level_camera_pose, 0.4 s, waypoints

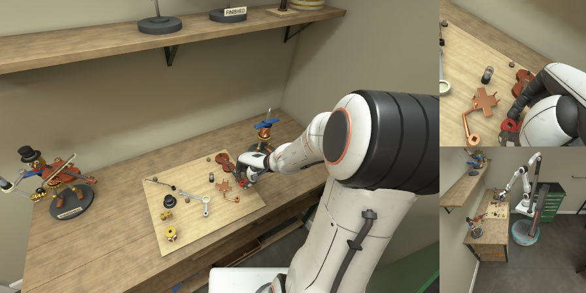R 99 716 498, -14 99 -7, -49 0 87, 10, tips 21 45 176, 22 89 178, 9 63 90, -14 60 81, -31 59 73. Base. Head 0 45. Camera 803, 0 71 71, 100 0 0
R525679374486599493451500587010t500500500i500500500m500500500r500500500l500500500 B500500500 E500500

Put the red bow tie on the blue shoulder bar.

R539648395485599499495500600000t500507498i501494498m500499500
